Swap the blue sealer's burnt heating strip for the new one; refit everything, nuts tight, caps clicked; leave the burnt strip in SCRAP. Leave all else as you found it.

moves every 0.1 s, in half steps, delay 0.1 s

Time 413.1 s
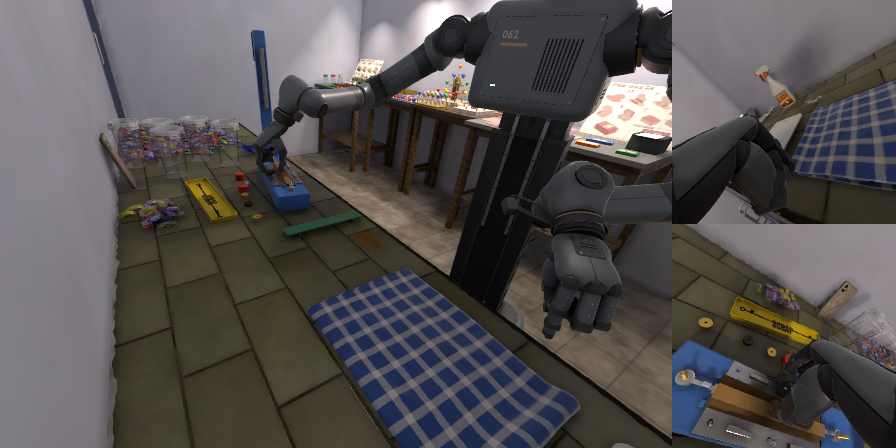C530 R455581471516599506403516484015t517526624i526570625m506544575r487540567e536532536 L579582323489594468530534589000t524456581i524453624m506456575r487459567e681545375

R474508478
R505508436
R531504436
R539492469
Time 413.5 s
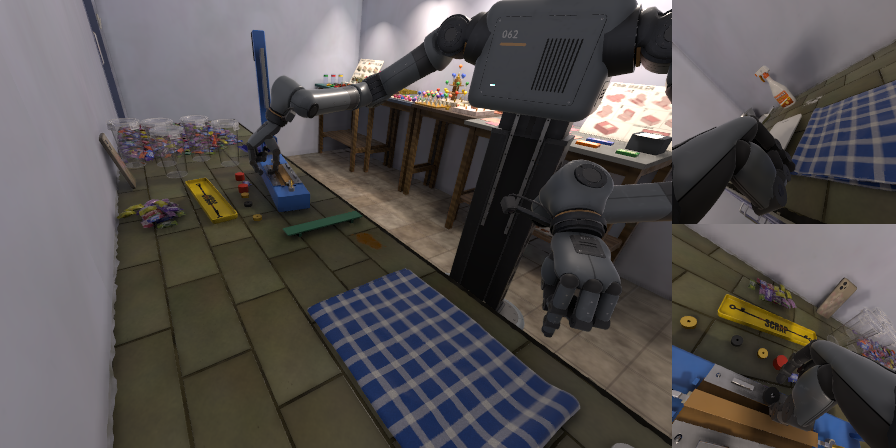C530 R452583468517598507403517485018t514522624i525568625m506544575r487540567e534533531 L578582324489594468531534589000t524456581i524453624m506456575r487459567e681545375

R525492520
R497496564
R472502565
R459508532
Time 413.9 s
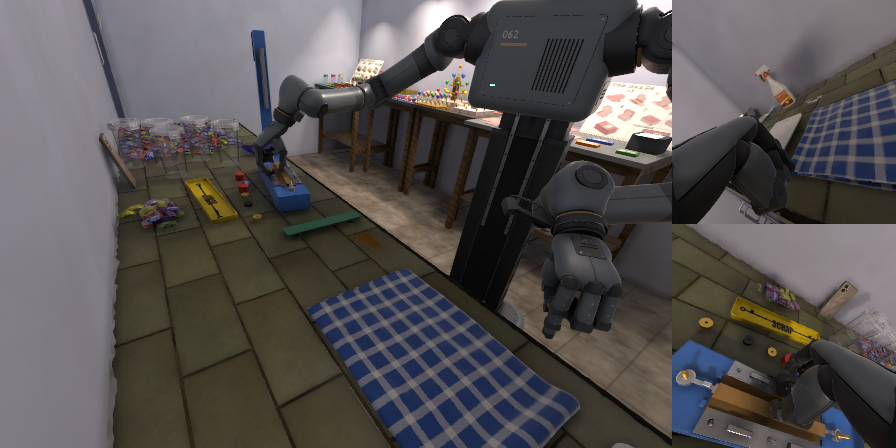C530 R455581471516599506403516484015t517526624i526571626m506544575r487540567e536533536 L579582323489594468530534589000t524456581i524453624m506456575r487459567e681545375

R472508479
R505508436
R531504436e493510477
R539492469e505502507
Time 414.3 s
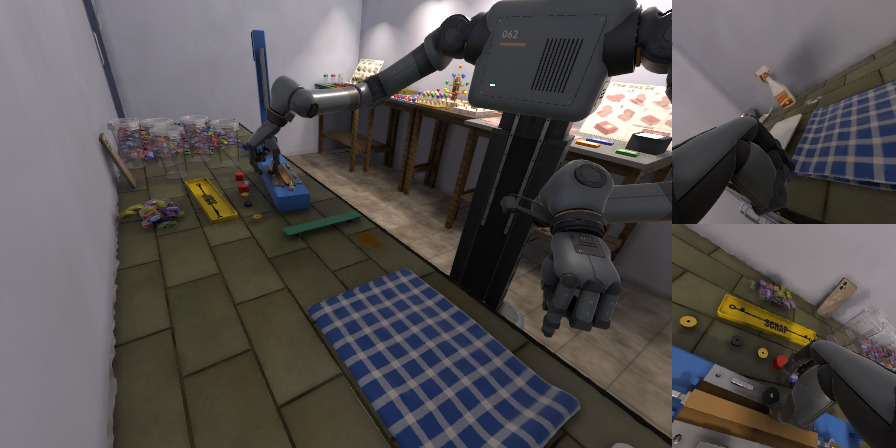C530 R453583466517598506403517485018t514522624i525568625m506544575r487540567e534534530 L578582324489594468531534589000t524456581i524453624m506456575r487459567e681545375

R525492520
R495496564
R472502565t499496501
R459508532t499498500
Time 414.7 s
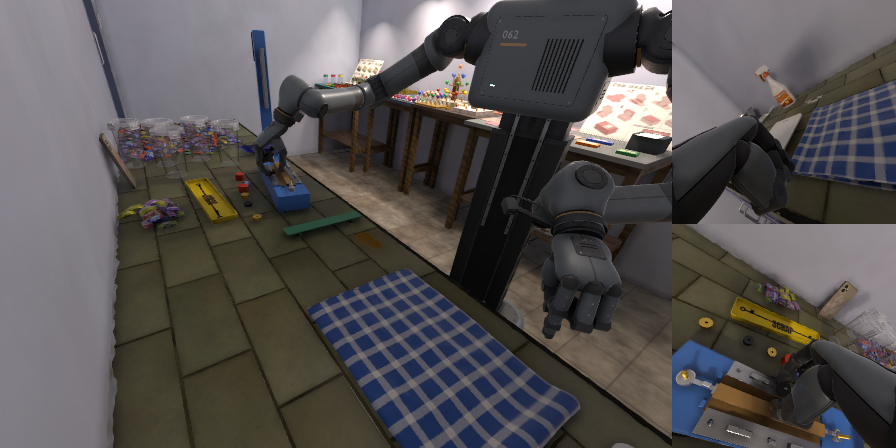C530 R455581471516599506403516484015t517526624i526571625m506544575r487540567e536532536 L579582323489594468530534589000t524456581i524453624m506456575r487459567e681545375

R474508478
R505508436
R531504436t501503500
R539494469t503504500
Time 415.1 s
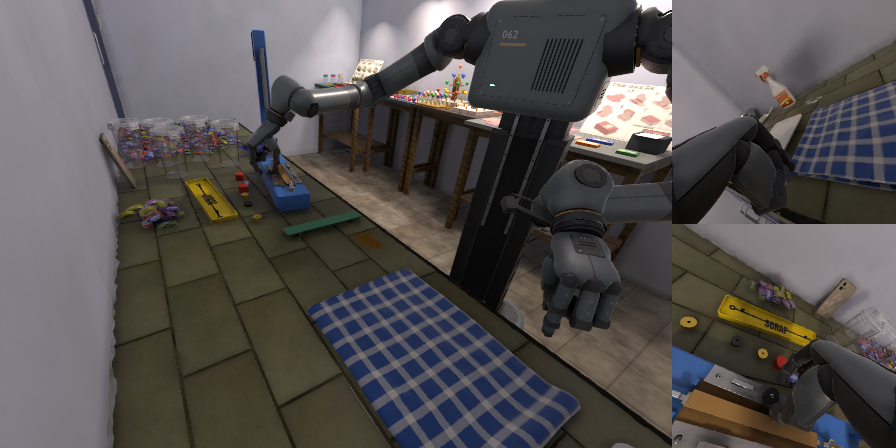C530 R452583466517598506403517485018t514522624i525568625m506544575r487540567e534534531 L578582324489594468531534589000t524456581i524453624m506456575r487459567e681545375

R526492522
R495496564t501498500
R472502565
R459510532t500498500
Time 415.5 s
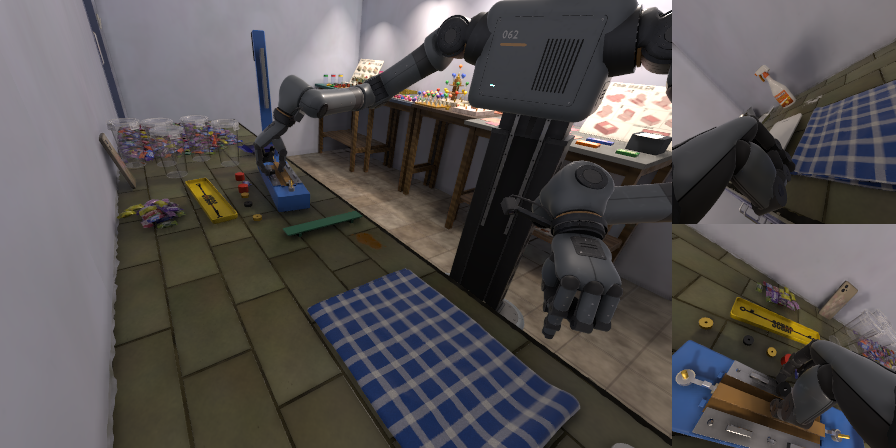C530 R456581469516599506403516484014t517527623i526571626m506544575r487540567e536533535 L578582323489594468530534589000t524456581i524453624m506456575r487459567e681545375

R465508499
R482508492
Rt500504500
Rt500502500
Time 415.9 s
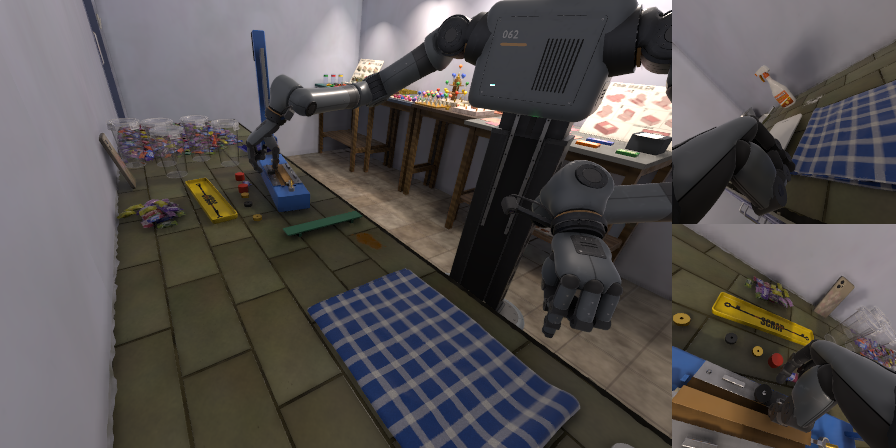C530 R450582473517598506403517484016t517524624i525568625m506544575r487540567e534532533 L578582323489594468530534589000t524456581i524453624m506456575r487459567e681545375

hold
hold
hold
R501500497
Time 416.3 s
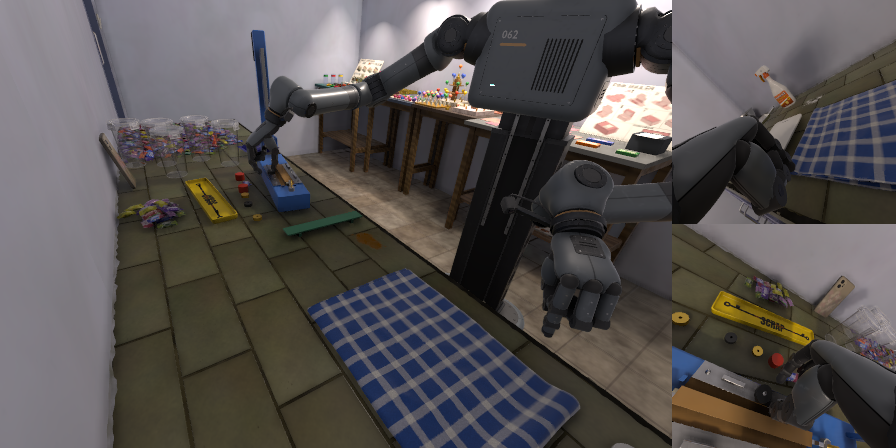C530 R449583473516599506403517484014t517525624i525568625m506544575r487540567e534533533 L578582324489594468530534589000t524456581i524453624m506456575r487459567e681545375

R499500498
hold
hold
hold
R515500462
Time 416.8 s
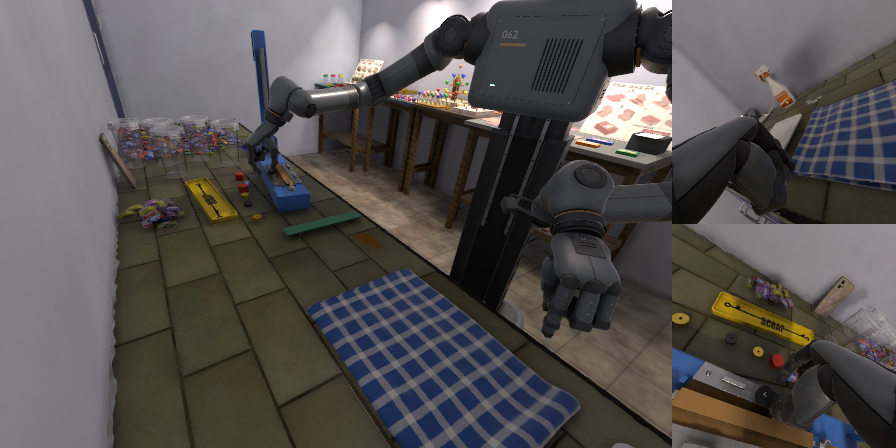C530 R449583473516599506403517484014t517525624i525568625m506544575r487540567e534533533 L578582324489594468530534589000t524456581i524453624m506456575r487459567e681545375

R531498432
R541494447500500500500e501506491
R537490490t505503500
R511496543t501501500 L502500499
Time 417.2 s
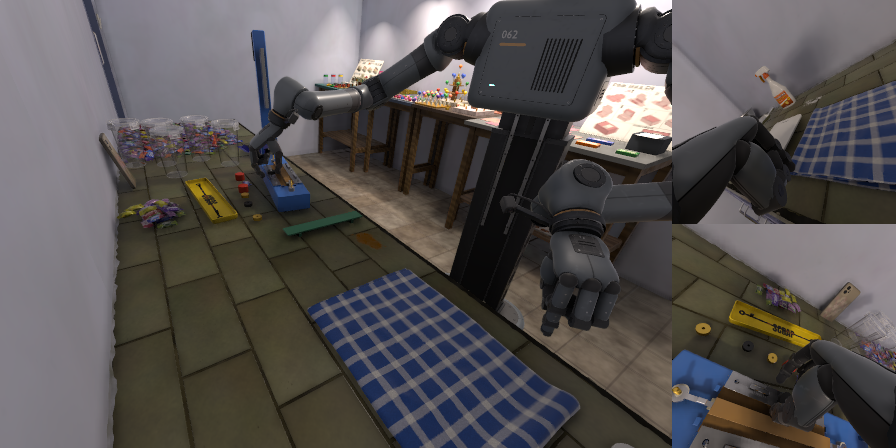C530 R454582464516599506403517484015t516524624i525568625m506544575r487540567e534534530 L578582324489594468531534589000t524456581i524453624m506456575r487459567e681545375

R483500571
R464504549
R464510506 L498500501
R489508455
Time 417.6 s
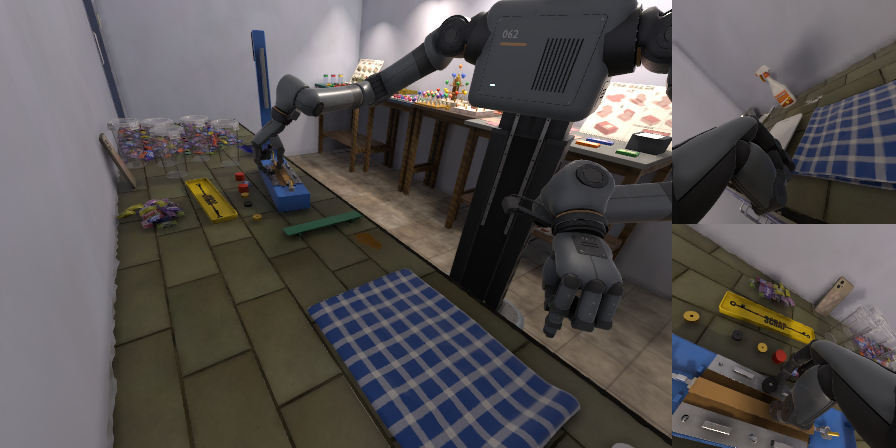C530 R453581473516599506403517485015t517525624i525568625m506544575r487540567e536532536 L579582324489594468530534589000t524456581i524453624m506456575r487459567e682545375

R519508428
R536498451
R536492494t503505500
R511492545t501501500
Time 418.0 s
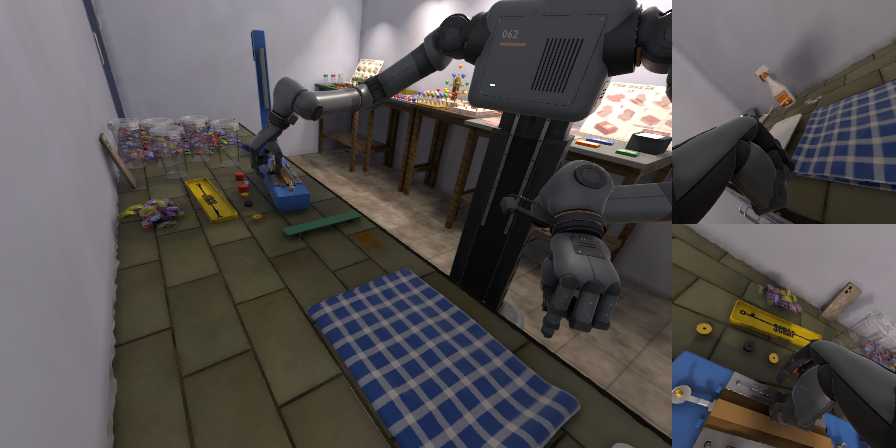C530 R455582464516598507403517485013t517527623i525568625m506544575r487540567e535534532 L578583323489594468530534589000t524456581i524453624m506456575r487459567e681545375

R485500571
R463506547t499497500
R464512506
R489510455
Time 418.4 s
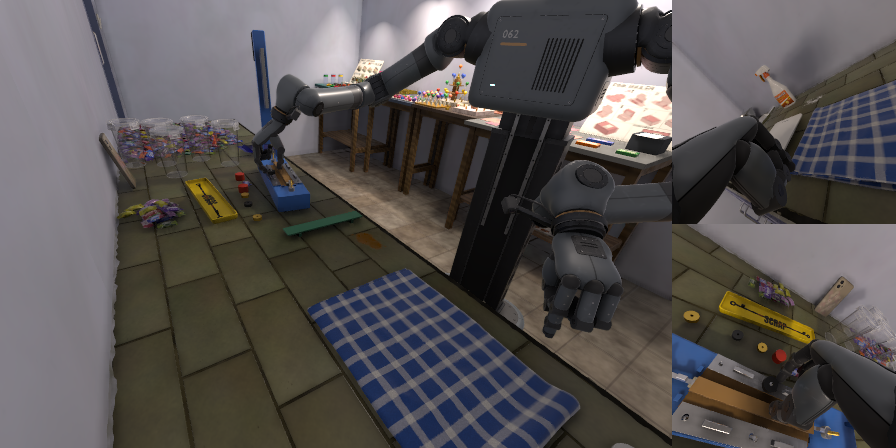C530 R452582473516599506403517485017t517523624i525568625m506544575r487540567e535532534 L578582324489594468530534589000t524456581i524453624m506456575r487459567e681545375

R519508428t501503500
R536502451t502503500e501508493
R536492494t503505500
R512492547t501501500
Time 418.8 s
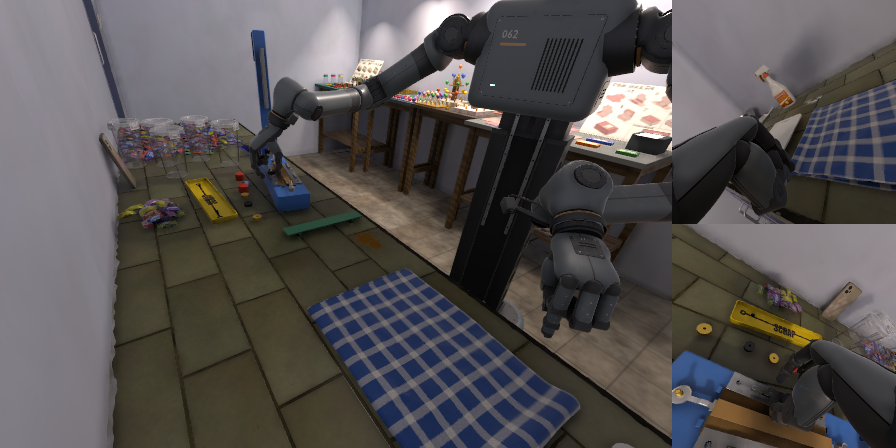C530 R455582464516598507403517485013t517527623i525568625m506544575r487540567e534534532 L578583323489594468530534589000t524456581i524453624m506456575r487459567e681545375

R483498571
R465506548t498495501
R464510508t499498500
R491510456
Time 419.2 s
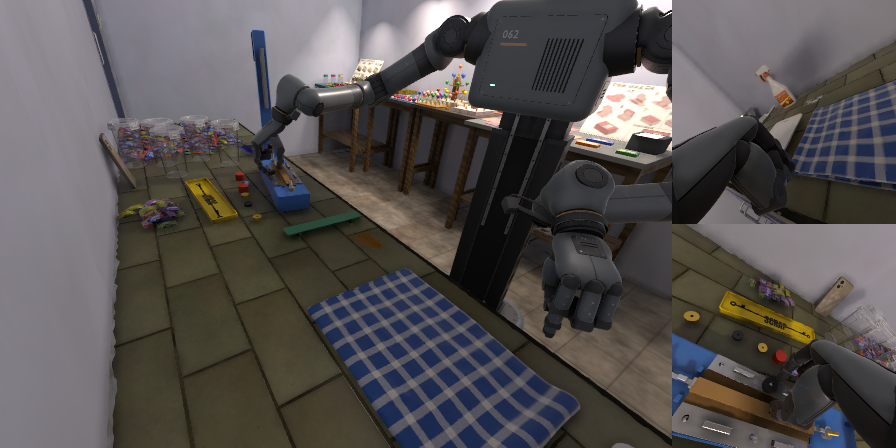C530 R452581473516599506403517485017t517523624i525568625m506544575r487540567e535532534 L578582324489594468530534589000t524456581i524453624m506456575r487459567e681545375

R519508428
R534502450t502504500
R532492494
R508492546
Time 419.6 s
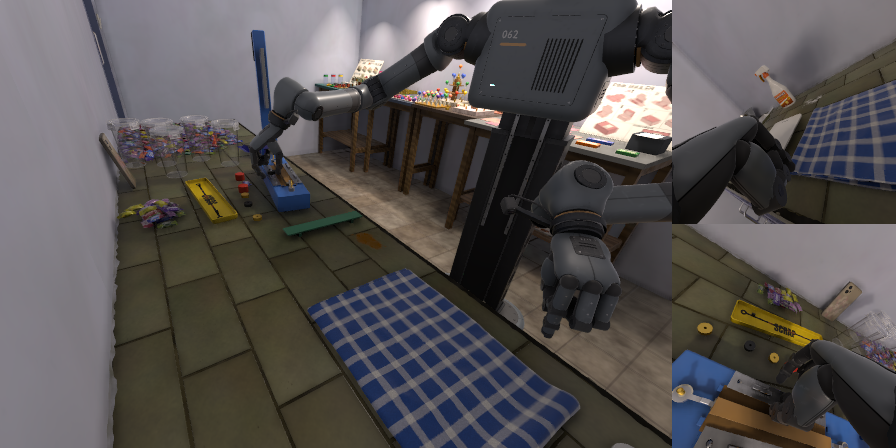C530 R455582464516598507403517485013t517527623i525568625m506544575r487540567e535534532 L578583323489594468530534589000t524456581i524453624m506456575r487459567e681545375

R484498569
R480500532t499495500
R491502482t500498500
R499500470t500499500
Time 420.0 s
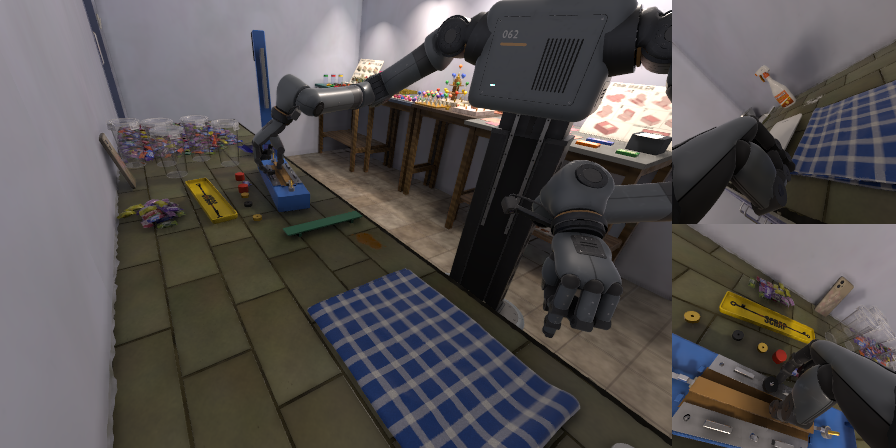C530 R454581472516598506403517485014t517526624i525568625m506544575r487540567e536533535 L578582324489594468530534589000t524456581i524453624m506456575r487459567e681545375

hold
hold
hold
hold
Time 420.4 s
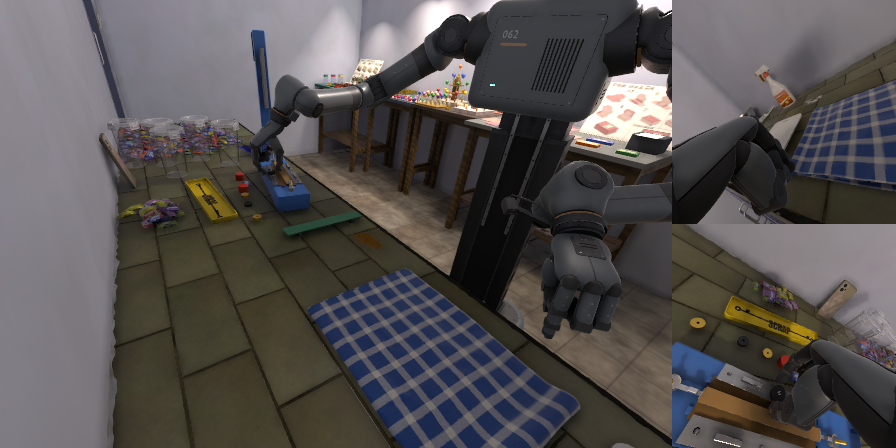C530 R454581469516598506403517485015t517525624i525568625m506544575r487540567e535533533 L578582324489594468530534589000t524456581i524453624m506456575r487459567e681545375

R499500498
hold
hold
hold
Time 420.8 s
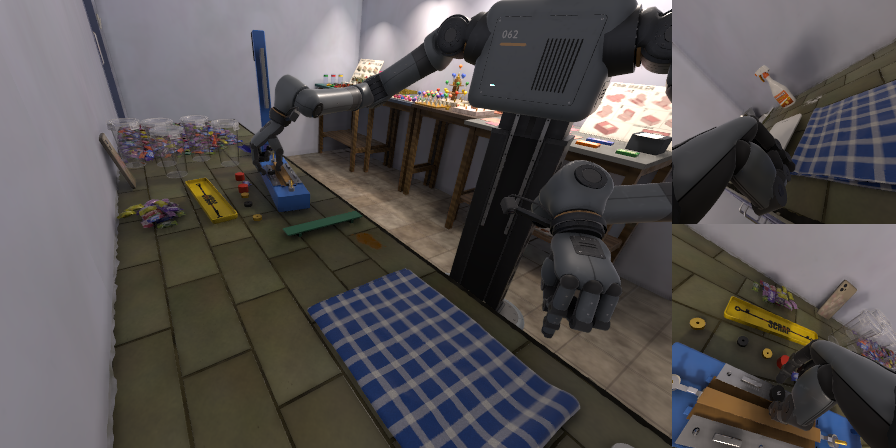C530 R454581468516598506403517485015t517525624i525568625m506544575r487540567e535533533 L578582324489594468530534589000t524456581i524453624m506456575r487459567e681545375

hold
hold
R499502503
hold
hold
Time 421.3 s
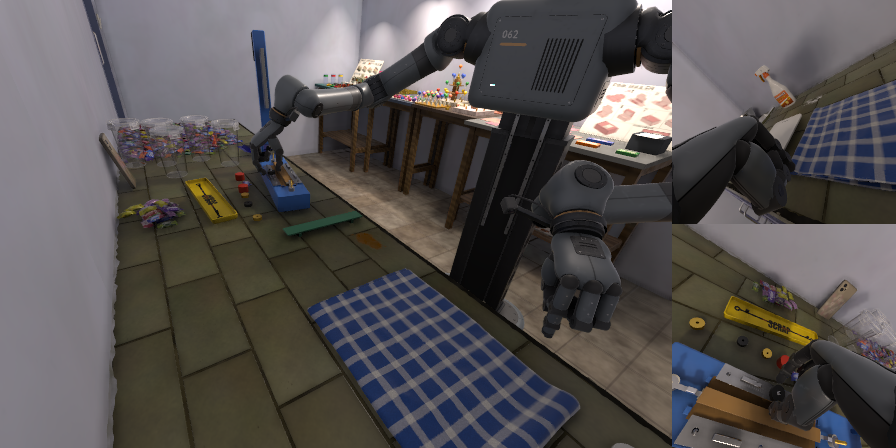C530 R453581469516599506403517485015t517525624i525568625m506544575r487540567e535533533 L578582324489594468530534589000t524456581i524453624m506456575r487459567e681545375

hold
R516500487
R529500480
R509500518e508492520
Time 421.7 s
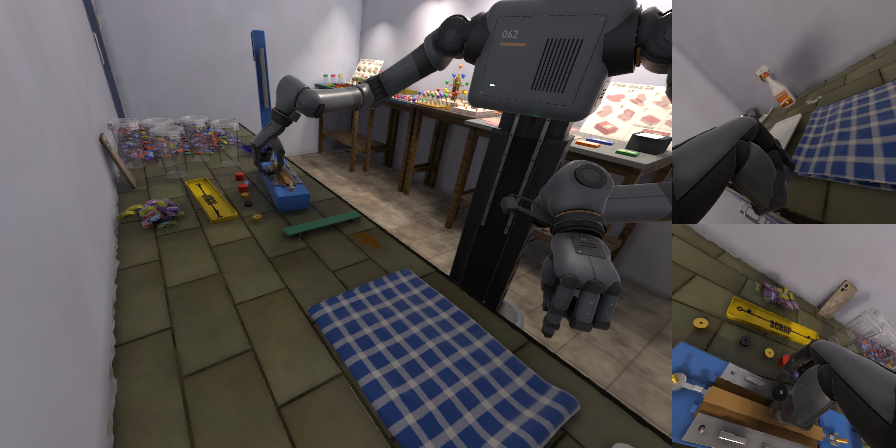C530 R456581467516598506403517485015t517525624i525568625m506544575r487540567e535534533 L578582324489594468530534589000t524456581i524453624m506456575r487459567e681545375

R481502559
R462506550
R462510509i500496499
R489510457i500499500
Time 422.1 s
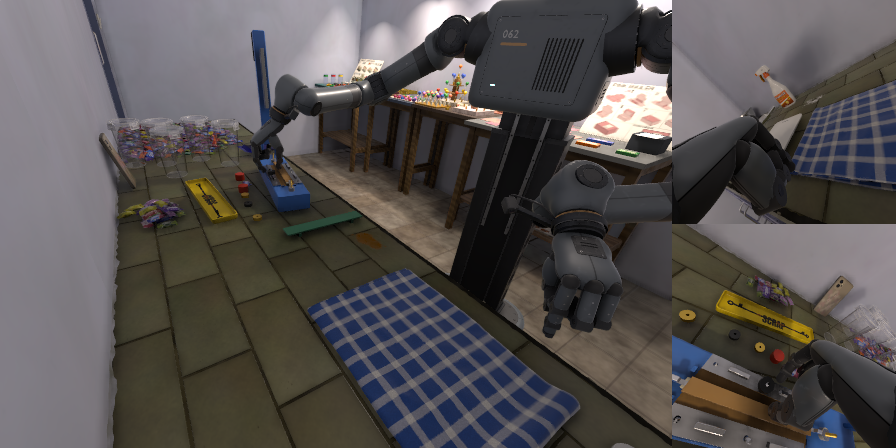C530 R451582474516598506403517485018t517522624i525568625m506544575r487540567e535532535 L578582324489594468530534589000t524456581i524453624m506456575r487459567e681545375

R517508429500500500500t500504499
R536504451t502505499
R535496497t502505500
R510492548t501501500
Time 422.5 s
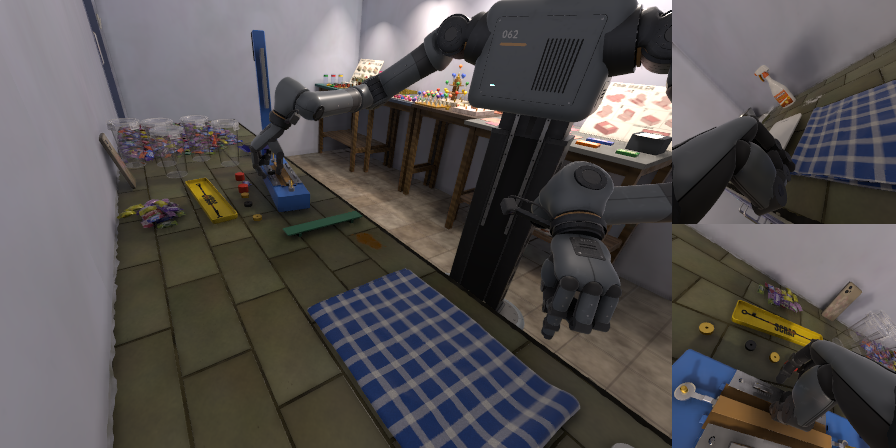C530 R456582465516598506403517485010t518530622i525568625m506544575r487540567e535534532 L578583323489594468530533589000t524456581i524453624m506456575r487459567e681545375

R484498573t499495501
R466508550t498493501
R464512506
R487510456
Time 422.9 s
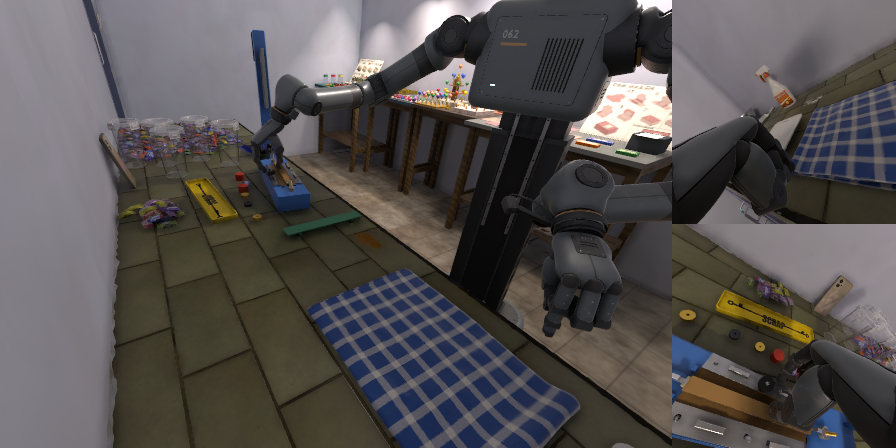C530 R452582474516599506403517485017t517523624i525568625m506544575r487540567e536532536 L579582324489594468530534589000t524456581i524453624m506456575r487459567e681545375

R517508429t500504500
R536504451t502505500
R536498494t503504500
R510494546t501500500e516488539
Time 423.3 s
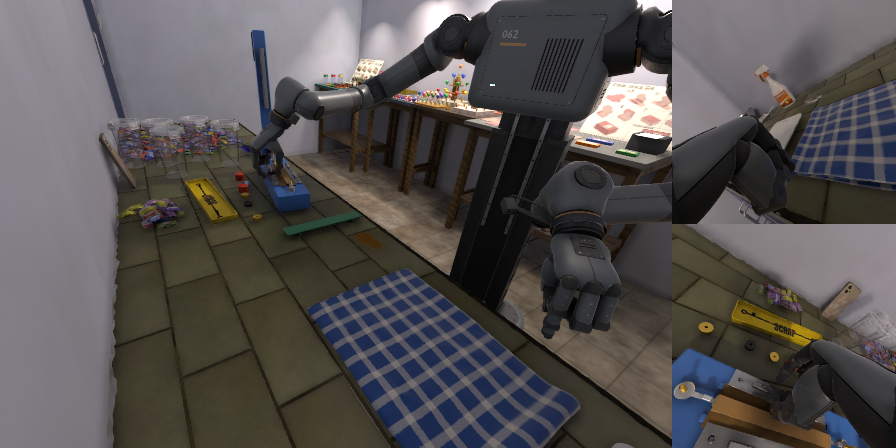C530 R455582464516598506403517485011t516528623i525568625m506544575r487540567e534534531 L578583323489594468530534589000t524456581i524453624m506456575r487459567e681545375

R483498571t500495501e511480539
R466506550t498493501
R464510506
R489510455
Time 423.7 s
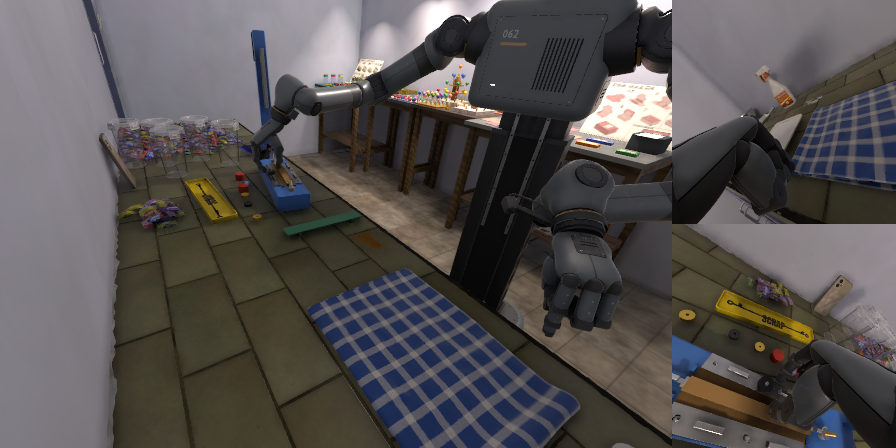C530 R451582474516598506403517485018t516522624i525568625m506544575r487540567e535532535 L578582324489594468530534589000t524456581i524453624m506456575r487459567e681544375

R517508429t500503500
R536504451t502504500
R538500493t503504500
R511500545t503503500
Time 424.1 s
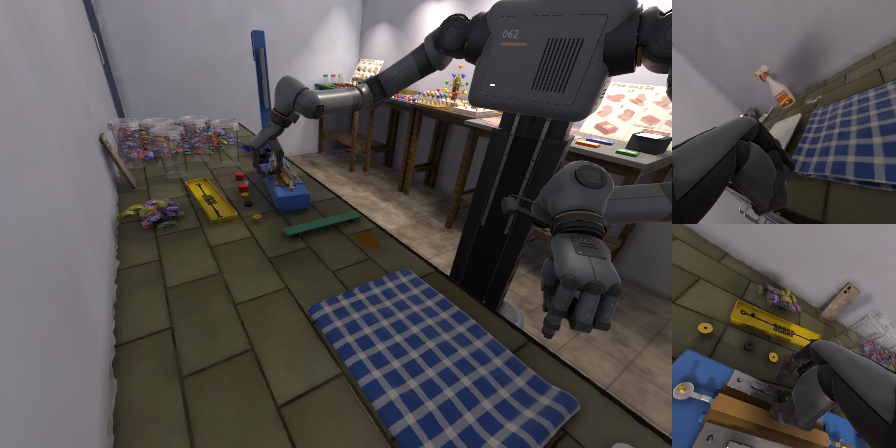C530 R455582465516598506403517485015t515525624i525568625m506544575r487540567e534534531 L578583323489594468530534589000t524456581i524453624m506456575r487459567e681545375

R481502570t502501500
R462506550
R464510506t500499500
R489510455t499501500
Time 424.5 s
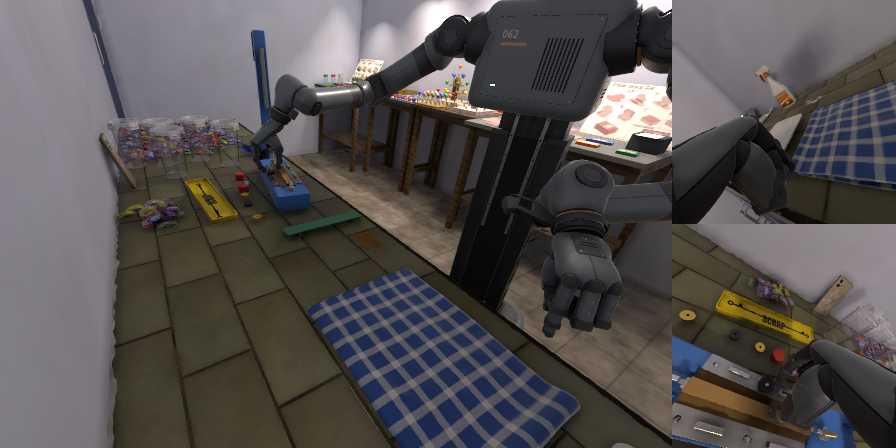C530 R451582474516598506403517485017t517523624i525568625m506544575r487540567e535532534 L579582324489594468530534589000t524456581i524453624m506456575r487459567e681545375

R517510429
R534504450
R534492493
R511492543t501501500e513488538
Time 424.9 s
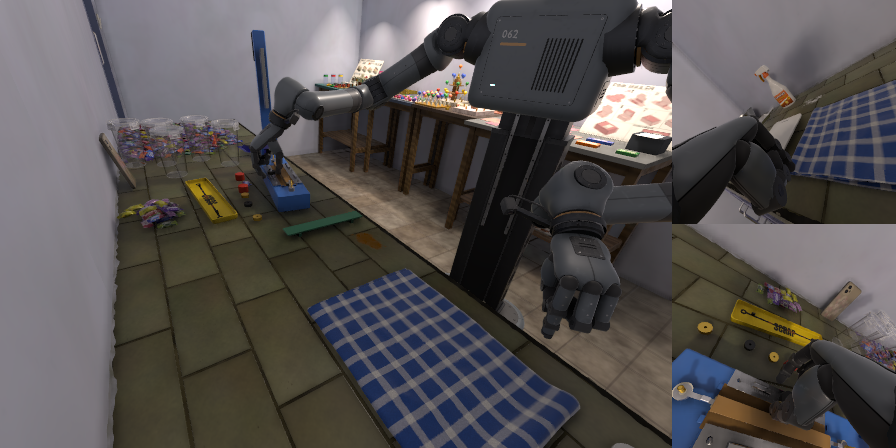C530 R455582464516598506403517485012t517527623i525568625m506544575r487540567e534534530 L578583323489594468531534589000t524456581i524453624m506456575r487459567e681545375

R483498571
R466508550t498494501
R467510509
R491512456
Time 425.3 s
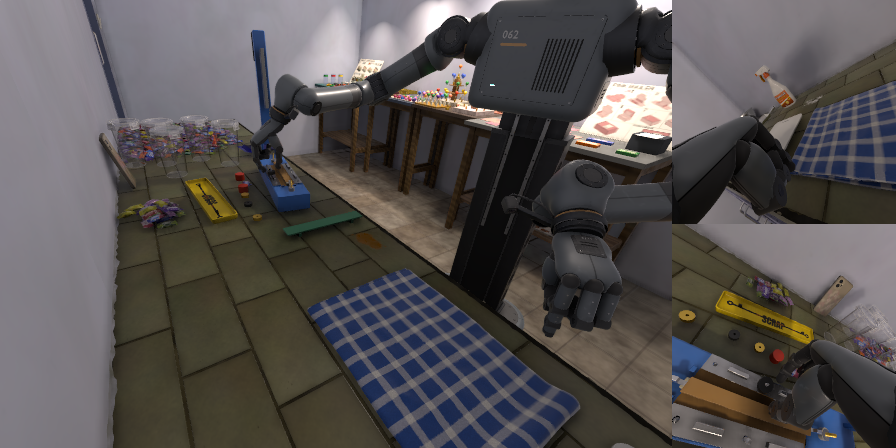C530 R451582474516598506403517485018t517522624i525568625m506544575r487540567e535532535 L579582324489594468530534589000t524456581i524453624m506456575r487459567e681545375

R516508431t500503499
R518504465t502504499
R510500513t503504500
R500496528t502502500
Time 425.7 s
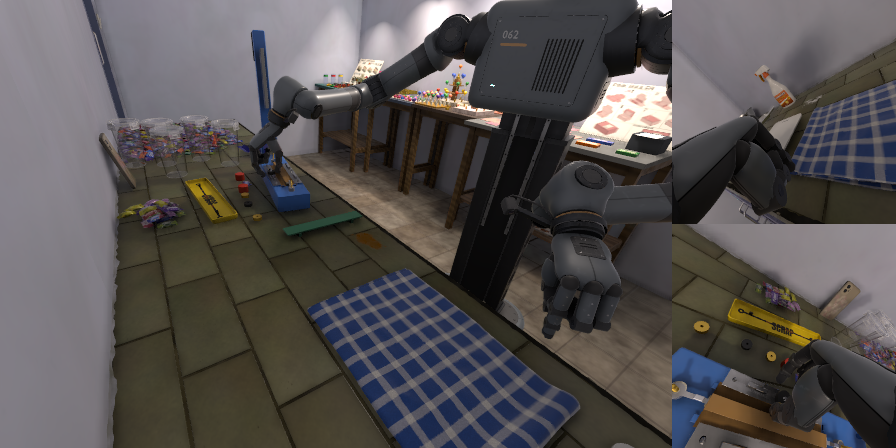C530 R453582468516598507403517485014t516526623i525568625m506544575r487540567e534533533 L578583323489594468530534589000t524456581i524453624m506456575r487459567e681545375

Rt501500500
R501498502
Rt499498501
Rt499497501
